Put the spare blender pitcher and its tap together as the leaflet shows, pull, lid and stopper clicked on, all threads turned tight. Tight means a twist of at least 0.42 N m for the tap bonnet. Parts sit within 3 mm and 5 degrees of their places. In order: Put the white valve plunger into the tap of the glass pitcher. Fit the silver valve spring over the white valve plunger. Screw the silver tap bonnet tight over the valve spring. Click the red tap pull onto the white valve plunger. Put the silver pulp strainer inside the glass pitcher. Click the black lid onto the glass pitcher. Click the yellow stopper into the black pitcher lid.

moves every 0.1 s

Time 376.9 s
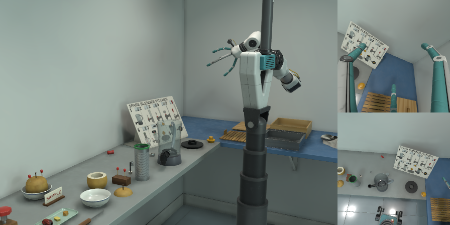C512 R574552873429550550557499582175t500404700i583548700m417548700e686578845

R500499498
B500503500
B500510500
B500519500
B500529500
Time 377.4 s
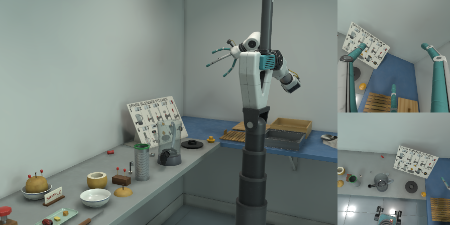C512 R571553870429550549557500582175t500404700i583548700m417548700e684578842

B500539501
B500548501
R496496494 B500554500
B500559500
B500564501
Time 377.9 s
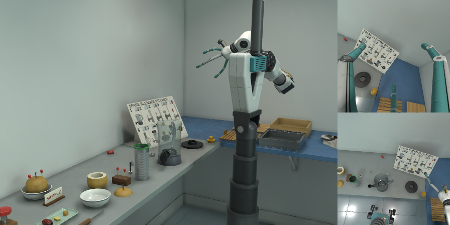C512 R554552846429550550557499582175t500404700i583548700m417548700e669576822

B500567501
B500569501
B500570501
B500570501
B500567500
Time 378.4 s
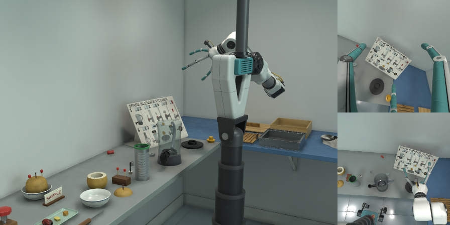C512 R531552815429550549557499582175t500404700i583548700m417548700e647577792

B500563500
B500558501
B500552501
B501545500
B501537500
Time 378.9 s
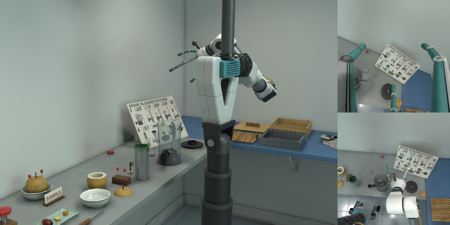C512 R515552792429550549557499582175t500404700i583548700m417548700e629579767

B500528500
B499518501
B500508500
hold
hold
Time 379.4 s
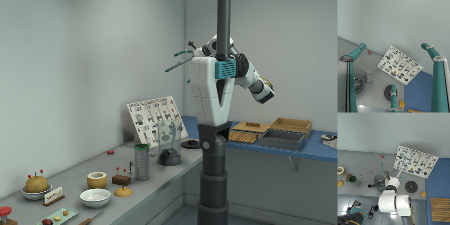C512 R511552788429550549557499582175t500404700i583548700m417548700e624580759

hold
hold
hold
hold
hold
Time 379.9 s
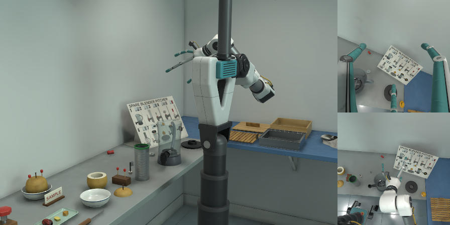C512 R511552788429550549556499583175t500404700i583548700m417548700e624578760

hold
hold
R484515489493493499500t500501500i499499500m501499500
R468531480487486498500t500507500i494497500m506497500
R455544474481479498500t500512500i490494500m510494500
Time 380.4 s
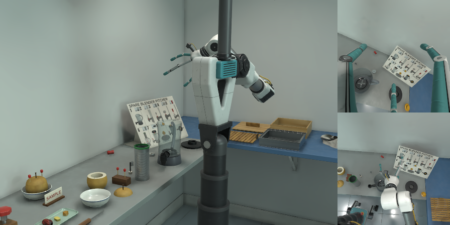C512 R505559783426555538549506587170t500409700i579546700m421546700e624578761

R450547472480476498500t500511500i490495500m510495500
R450548472480473497500t500511500i491495500m509495500
R449549472482472496500t500511500i490495500m509495500e483497513
R449550473486471495500t500511500i491494500m509494500e473499517
R448550472489472494500t500511500i491494500m509494500e459507519
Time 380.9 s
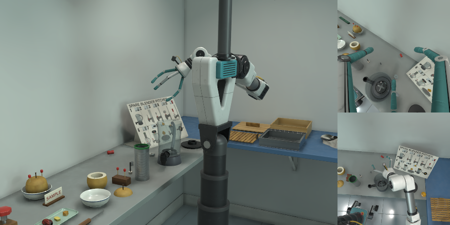C512 R484580769424564492514528595133t500428700i563536700m437537700e618576766

R448551470494474492500t500511500i491494500m509494500e444517518
R448551467499476489500t500511500i490495500m510495500e431526515
R449552464504479486500t500511500i490495500m510495500
R450551462509482483500t500511500i490495500m510495500
R453551459513486479500t500511500i490494500m510494500
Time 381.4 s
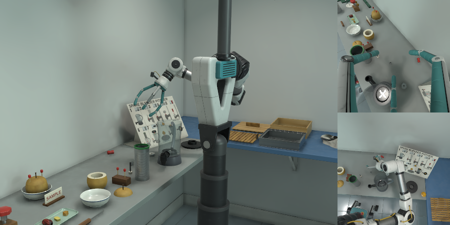C512 R464604754444578472488526596098t500446700i548528700m452528700e588584772

R456551457515489476500t500511500i490494500m510494500
R460552454517493473500t500512500i490494500m510494500
R464553452518496471500t500512500i490494500m510494500e405503485
R471554448518499471500t500512500i490494500m510494500
R478554445517501472500t500512500i489494500m511494500e416494475
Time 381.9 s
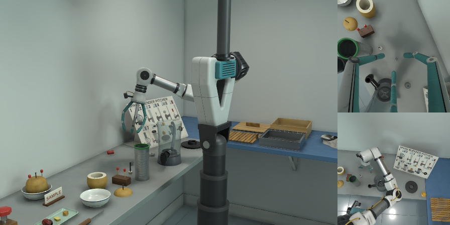C512 R451628735481598489486509599061t500465700i533519700m467519700e548587768

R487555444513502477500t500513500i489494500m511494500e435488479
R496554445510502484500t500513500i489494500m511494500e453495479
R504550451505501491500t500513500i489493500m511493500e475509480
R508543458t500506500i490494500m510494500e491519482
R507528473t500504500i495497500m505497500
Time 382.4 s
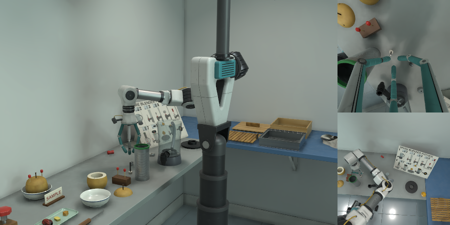C512 R451650716500600500489500599024t500482700i516509700m484509700e529587758

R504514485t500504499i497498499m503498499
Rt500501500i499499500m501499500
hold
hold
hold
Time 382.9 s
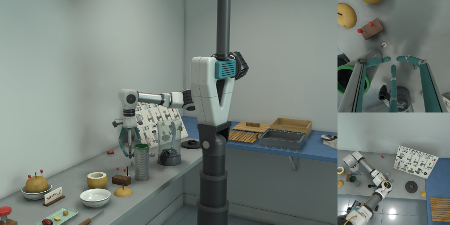C512 R452652713500600500489500599020t500483700i514508700m486508700e529589757

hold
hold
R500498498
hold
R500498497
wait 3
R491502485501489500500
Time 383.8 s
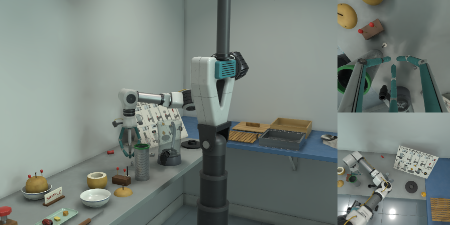C512 R451652713500600500489500599020t500483700i514508700m486508700e529589757

R484505471501479500500
R488508461501472500500
R498508461500473500500
R506506473500481500500
hold
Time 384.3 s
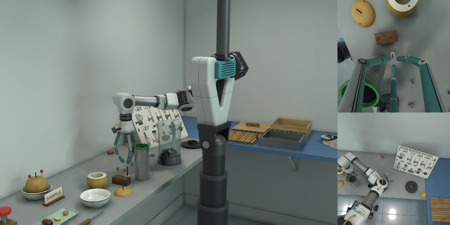C512 R449655700500600501457499590020t500483700i514508700m486508700e521589751

R503500495
hold
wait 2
R500503499
R500508499
R500514499
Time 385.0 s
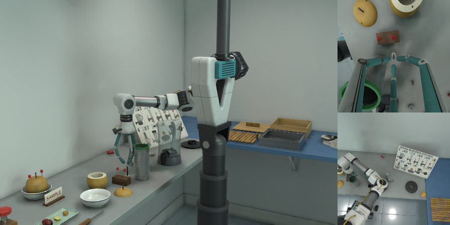C512 R449656700500600500456500590020t500483700i514508700m486508700e522590751

R500518498
R500517498
R500514498
R500508499
R501504499e503505498
